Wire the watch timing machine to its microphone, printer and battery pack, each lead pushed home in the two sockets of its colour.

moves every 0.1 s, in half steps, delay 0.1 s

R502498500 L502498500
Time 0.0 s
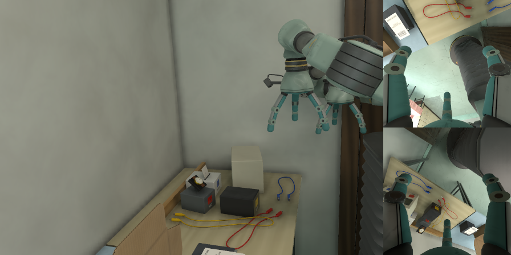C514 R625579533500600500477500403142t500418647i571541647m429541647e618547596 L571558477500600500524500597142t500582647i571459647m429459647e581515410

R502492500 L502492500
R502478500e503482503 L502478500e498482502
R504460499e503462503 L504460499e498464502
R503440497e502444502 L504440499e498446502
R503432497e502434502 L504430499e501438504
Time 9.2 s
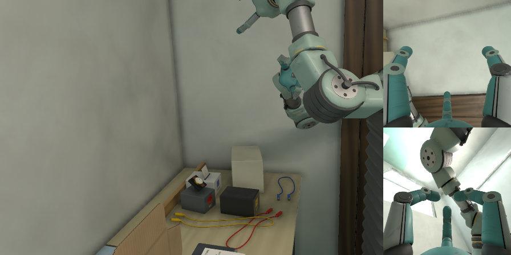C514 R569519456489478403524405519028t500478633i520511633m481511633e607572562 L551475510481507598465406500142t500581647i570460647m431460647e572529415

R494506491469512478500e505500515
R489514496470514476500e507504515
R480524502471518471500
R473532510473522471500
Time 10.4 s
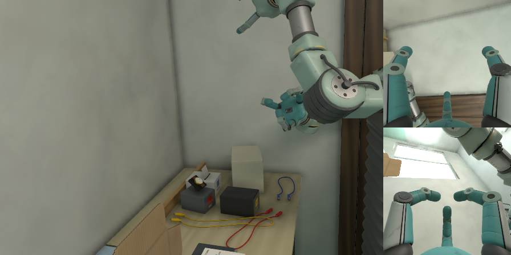C514 R552542465437462432497414550028t500478633i520511633m481511633e609570572 L551475510481507598465406500142t500581647i570460647m431460647e572529415

R472596569503542475500e508496519
R478594572505542476500e506494517
R485590575508540480500e505494515
R489584576510538481500e508498517
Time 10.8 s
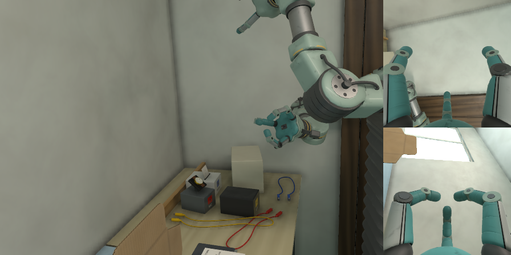C514 R547558476419473448497413550028t500478633i520511633m481511633e611569575 L551475510481507598465406500142t500581647i570460647m431460647e572529415

R495578575511536485500e507498515
R498570570512534487500e505496513
R503562565512530489500e504494511
R504554558512526491500e504496509
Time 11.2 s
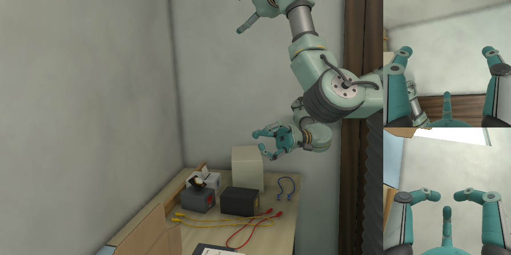C514 R545571488408483464498411545028t500478633i520511633m481511633e612569577 L551475510481507598465406500142t500581647i570460647m431460647e572529415

R507546552512522491500e504496509
R508538545511520494500e504498507
R508528537509516494500e501496506
R508520529507512496500e501498504
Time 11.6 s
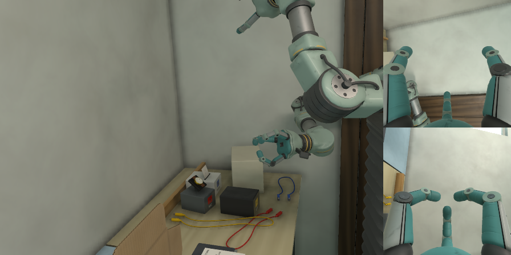C514 R546579497404490475500408539028t500478633i520511633m481511633e613568579 L551475510481507598465406500142t500581647i570460647m431460647e572529415

R506512519e500498502
R504506511504504499500e500498500
hold
R502498502500502500500
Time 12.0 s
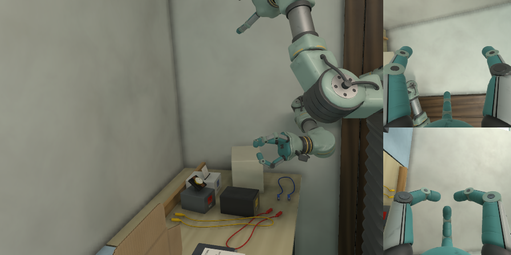C514 R546582500403492478500407536028t500478633i520511633m481511633e613568580 L551475510481507598465406500142t500581647i570460647m431460647e572529415

hold
hold
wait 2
L502500502502502498500
L502502502507504492500e498514502
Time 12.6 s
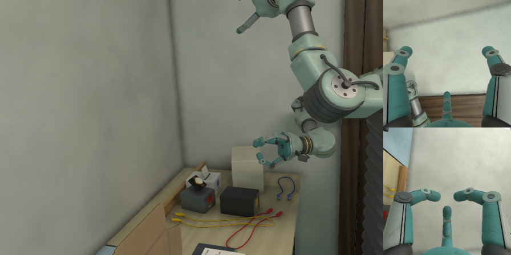C514 R546582500403492479500407536028t500478633i520511633m481511633e613568580 L551475510481507598465406500142t500581647i570460647m431460647e572529415

L498506502511506485500e499522496
L497510503518510478500e499534496
L492514502522512471500e500538490
L487516499529514463500e500552492
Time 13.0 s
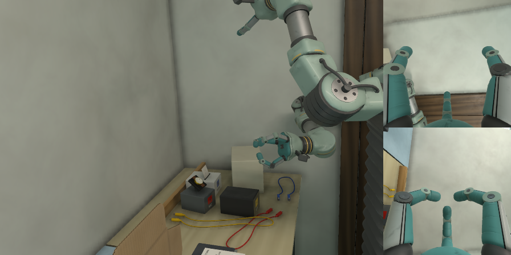C514 R546582500403492479500407536028t500478633i520511633m481511633e613568580 L550475511485503599459409496142t500581647i570460647m431460647e571531415

L478516494536516456500e503558485
L471518488542516448500e505568485
L457522480546516439500e508574482
L442524469551512430500e510574481
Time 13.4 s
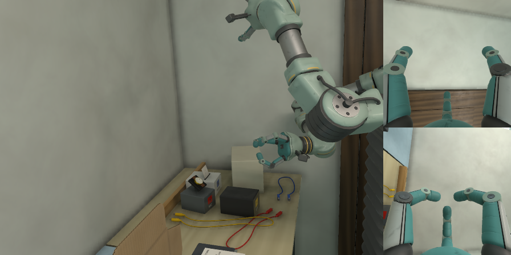C514 R546582500403492479500407536028t500478633i520511633m481511633e613569580 L547478510492488599439422485142t500581647i570460647m431460647e572539412

L424532459555510423500e515578476
L405544447560506416500e519582475
L386560434563500409500e523584475
L369580423562494405500e527584474
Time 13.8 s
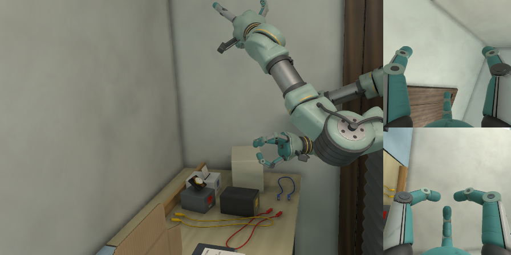C514 R546582500403492479500407536028t500478633i520511633m481511633e613568580 L538481505490466594415454474142t500581647i570460647m431460647e574551408

L359604413561488401500e531586475
L353632404561482401500e533580475
L356658398558478400500e536578476
L360682391555472401500
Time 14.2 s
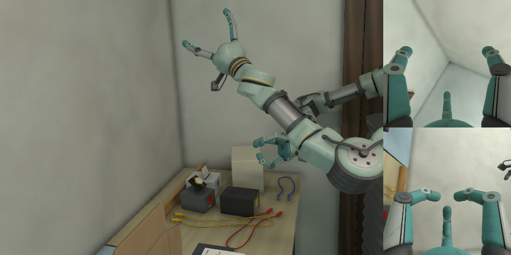C514 R546582500403492479500407536028t500478633i520511633m481511633e613569580 L513497490460448575409520465142t500581647i570460647m431460647e579564403

L369710385552468399500
L394716387546466407500
L420718392539464412500
L444714401532466420500
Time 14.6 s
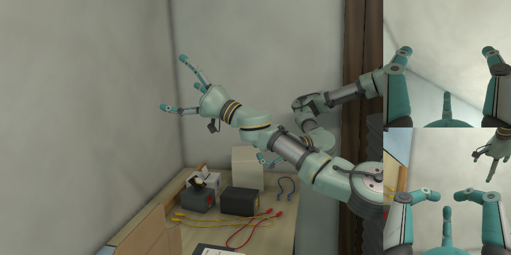C514 R546582500403492479500407536028t500478633i520511633m481511633e613568580 L490528472424461552440573467142t500581647i570460647m430460647e586575398

L464700409526468429500
L481680420520470439500e527530484
L494654432515474448500
L503624444511478457500
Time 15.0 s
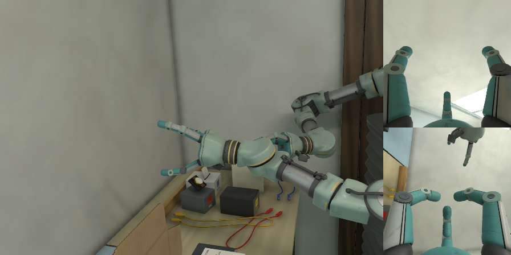C514 R546582500403492479500407536028t500478633i520511633m481511633e613568580 L482563456406490532481595474142t500581647i570460647m431460647e592583394

L505592458507482468500
L507558474504488481500
L506528489502494489500
L503508497
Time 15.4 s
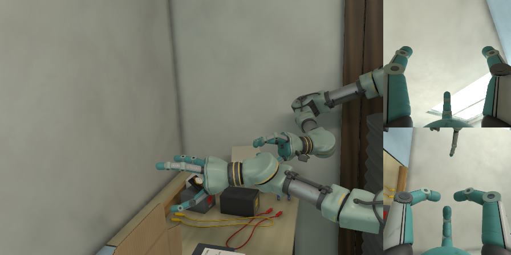C514 R546582500403492479500407536028t500478633i520511633m481511633e613568580 L482581447403508522504598478142t500581647i570460647m431460647e595585392

hold
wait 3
L504494501
hold
hold
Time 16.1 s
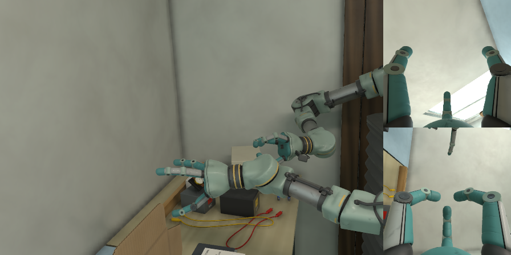C514 R546582500403492479500407536028t500478633i520511633m481511633e613568580 L482583447403510521506598479142t500581647i570460647m431460647e595585392

L502494502
hold
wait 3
Re515526505
Re532558507
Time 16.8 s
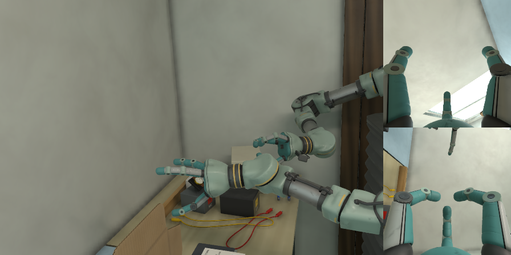C514 R546582500403492479500407536028t500478633i520511633m481511633e613568580 L482583447403510521506598479142t500581647i570460647m431460647e595585391

Re550586506
Re557594500
Re560594493
Re562594485
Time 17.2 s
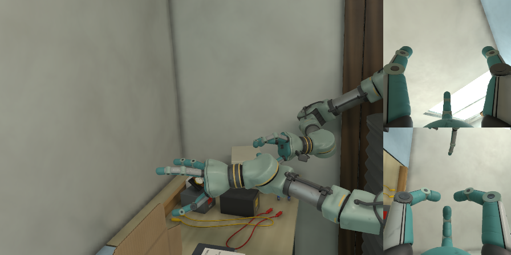C514 R546582500403492479500407536028t500478633i520511633m481511633e619579580 L482582447403510521506598479142t500581647i570460647m431460647e595585391

Re562592477
Re563590468
Re563586460
Re563584452
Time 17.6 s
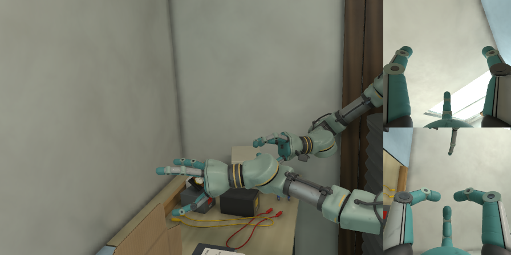C514 R546582500403492479500407536028t500478633i520511633m481511633e629594577 L482583447403510521506598479142t500581647i570460647m431460647e595585391

Re564580444
Re564574435
Re561570430
Re559562422
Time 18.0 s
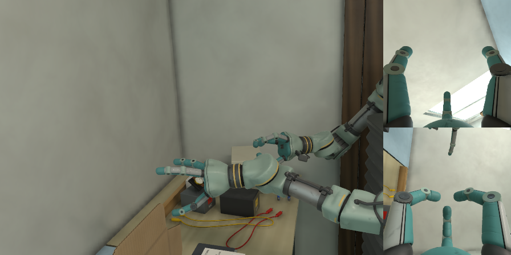C514 R546582500403492479500407536028t500478633i520511633m481511633e640608569 L482582447403510521506598479142t500581647i570460647m431460647e595585392

Re556558417
Re553550413
Re543538423
hold
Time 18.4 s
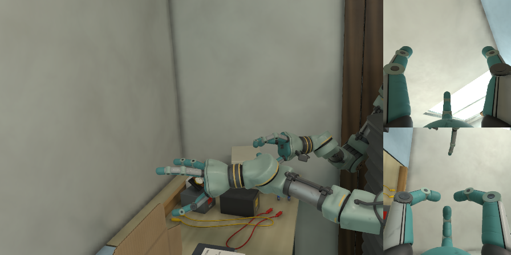C514 R546582500403492479500407537028t500478633i520511633m481511633e649617556 L482583447403510521506598479142t500581647i570460647m431460647e595585392

hold
hold
hold
hold
R511506504520502488500 L528508498503500493500
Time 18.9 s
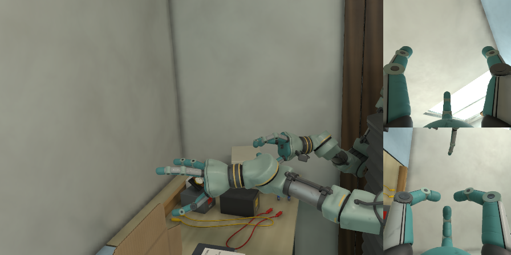C514 R546582500403492479500407536028t500478633i520511633m481511633e653620550 L482583447403510521506598479142t500581647i570460647m431460647e595585392

R517514505540502477500 L556520492509498486500e522504469
R522518506558502465500 L587534488517496472500
R521518504564500462500 L607544485524494460500
R521516504565498460500 L619550485530490447500
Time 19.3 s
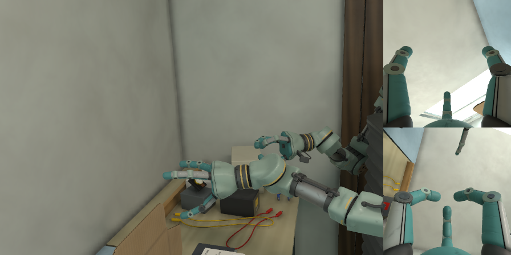C514 R548584501402504480492403521028t500478633i520511633m481511633e649618554 L488586446403516521512598483142t500581647i570460647m431460647e598586387

R519514502565494460500 L625552484532486440500
R519514504563490460500 L623552484533482436500e527496464
R517516505563486458500 L621550485533478434500e520494471
R520518506561484459500 L619550483533472432500e513492477
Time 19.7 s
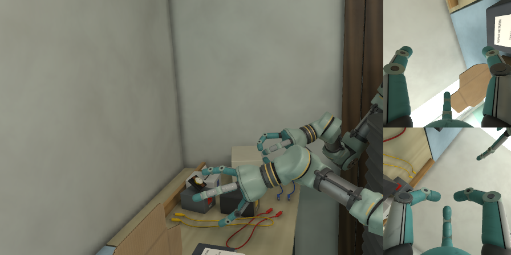C514 R550588501406532484471406485028t500478633i520511633m481511633e640613554 L507595443411540519541591501142t500581647i570460647m431460647e605587380

R520518506555484460500 L619550485531470432500
R517514505539488471500 L619552483525468435500
R511506504521492483500 L619552483522468440500
L611548485518470449500
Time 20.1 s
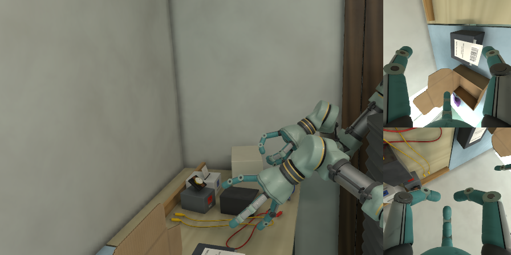C514 R553592502417555490455423455028t500478633i520511633m481511633e632608549 L526604440428567516569568524142t500581647i570460647m431460647e607585375

R503498503 L599542487514474458500
L582534491508480470500
L564528493504486479500
L542518495501492487500
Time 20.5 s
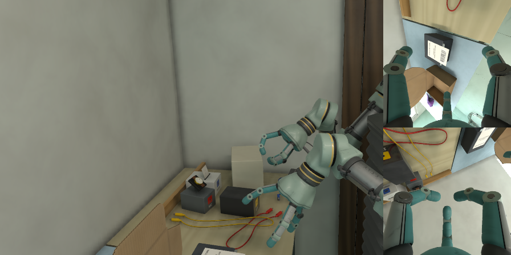C514 R554592502419557490453426452028t500478633i520511633m481511633e631608548 L543612438444582513579547540142t500581647i570460647m431460647e610584372

hold
L510500500502498498500
hold
hold
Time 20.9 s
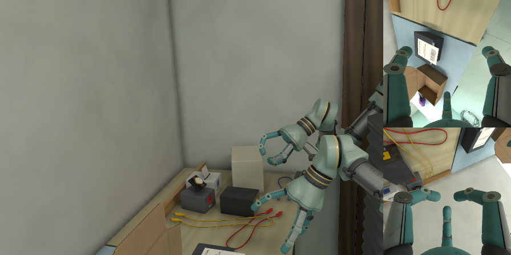C514 R554592502419557490453426452028t500478633i520511633m481511633e631608548 L548615437448585512580542543142t500581647i570460647m431460647e612584371

hold
B500500498
B502502491
B503504481
B505507470
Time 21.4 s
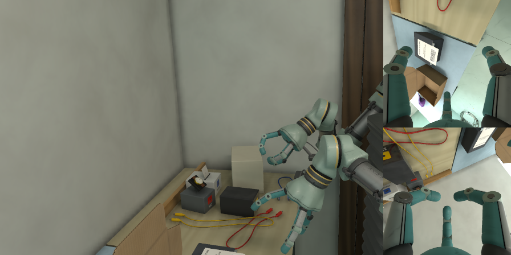C514 R554592503418557491453426452028t500478633i520511633m481511633e631608548 L548615438448585513580542543142t500581647i570460647m431460647e611584371

B507508460
B510510451
B511512443
B512513435
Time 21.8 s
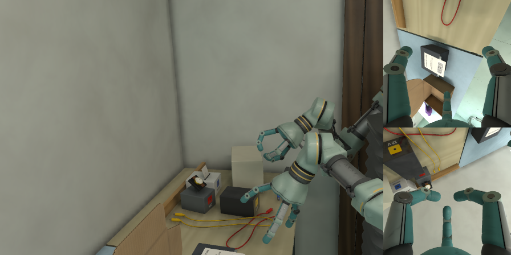C514 R553592514418557500448426458028t500478633i520511633m481511633e635608551 L541615450450585518584542535142t500581647i570460647m431460647e596584377

B513514428
B515515423
L502496502 B516517419
B516517416
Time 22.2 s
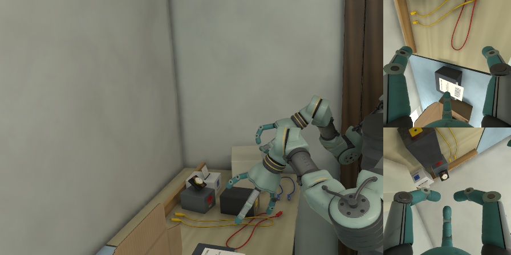C514 R556592535420557516441426469028t500478633i520511633m481511633e643608555 L531615475455585528589542517142t500581647i570460647m431460647e570584392

B516517414
B516517413
B516517414
B516517417
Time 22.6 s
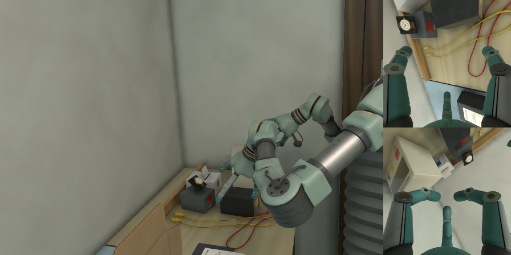C514 R562592556425557532436426482028t500478633i520511633m481511633e654608558 L525615503462585537591542498142t500581647i570460647m431460647e544584417

B515516421
B514515426
B513513432
B512512439
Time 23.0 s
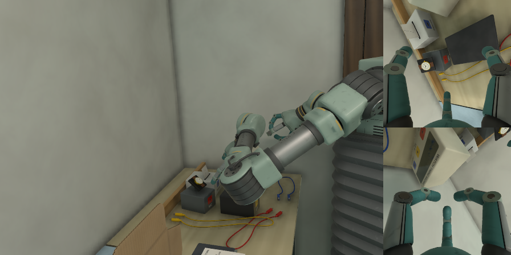C514 R575592578434557549433426497028t500478633i520511633m481511633e665608558 L527615534471585544588542477142t500581647i570460647m431460647e526584446

B510511447
B508509456
B506507465
B504505475
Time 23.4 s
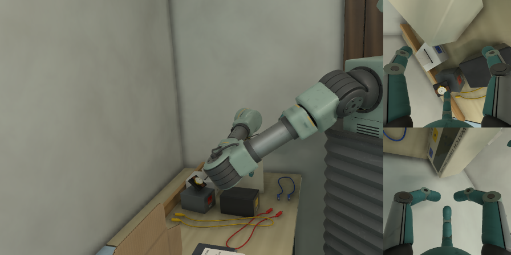C514 R589593592444557560434426509028t500478633i520511633m481511633e672608557 L533615558480585549582542462142t500581647i570460647m431460647e517584468

B502503486
hold
hold
hold
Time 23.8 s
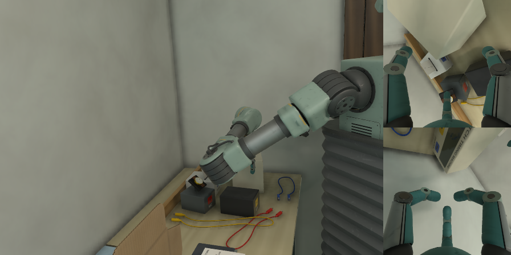C514 R593592596447557563434426513028t500478633i520511633m481511633e674608556 L535615564482585550580542458142t500581647i570460647m431460647e515584475

hold
hold
L482484494496500499500
L458474486487500497500
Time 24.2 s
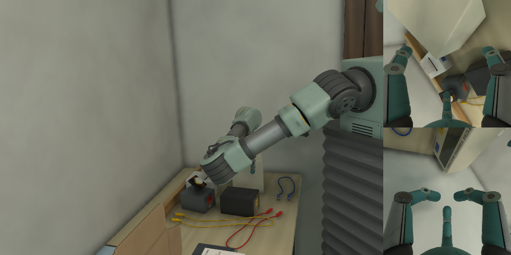C514 R593592595447557563434426512028t500478633i520511633m481511633e674608557 L535615564482585550580542458142t500581647i570460647m431460647e515584475

L419476476471500490500
L387488469456500485500
L363500462443500479500
L357504461438500478500e480444541
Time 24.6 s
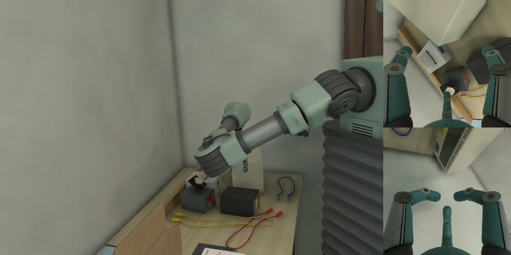C514 R593592595447557563434426512028t500478633i520511633m481511633e674608557 L525613561486591539582533453142t500581647i570460647m431460647e511576474

L367504463443500479500e490458551
L387506467453500481500e499474553
L417516473469500488500
L444528479482500494500
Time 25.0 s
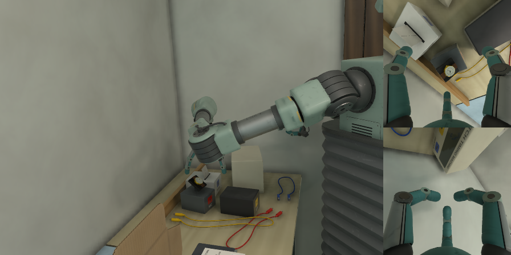C514 R593592596447557563434426513028t500478633i520511633m481511633e674608557 L503614554497600508584507446142t500581647i570460647m431460647e508568480

L473526487491500498500
hold
hold
hold
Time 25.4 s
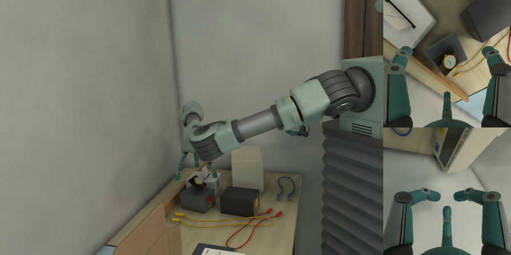C514 R593592595447557563434426512028t500478633i520511633m481511633e674608556 L496618552501600500584499446142t500581647i570460647m431460647e508568482

hold
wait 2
L502530498
L502562498
L504592499
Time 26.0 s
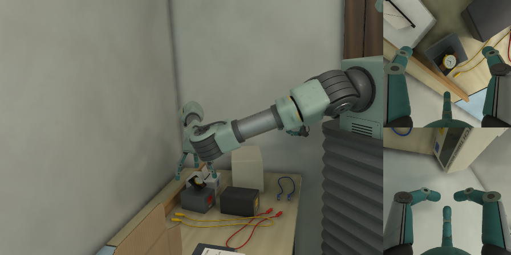C514 R593592595447557563434426513028t500478633i520511633m481511633e674608557 L496619552500600500584500446142t500581647i570460647m431460647e509569483

L504598499
L504588499
L503572497
L503544497
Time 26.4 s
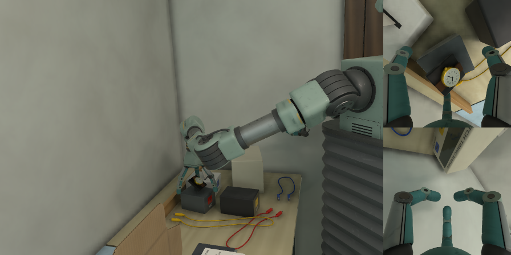C514 R593592596447557563434426513028t500478633i520511633m481511633e674608557 L496634552501600500584499446142t500581647i570460647m431460647e512576483

hold
hold
L502498500
hold
